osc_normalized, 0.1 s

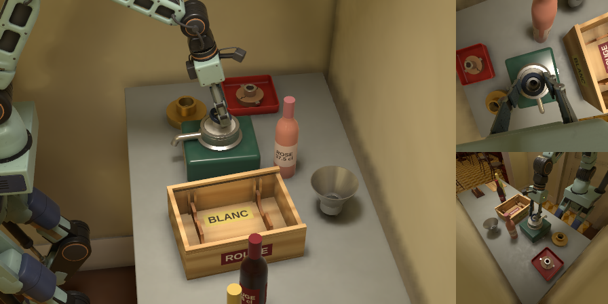R 581 8 169, 24 0 -97, 1 -100 0, 57. Base. Camera 407 -1457 1373, 9 73 -67, 99 -12 1

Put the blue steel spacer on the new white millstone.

[-0.009, -0.001, -0.002, 0.002, -0.043, 0.000, 0.31, 0.000, 0.000, 0.000]
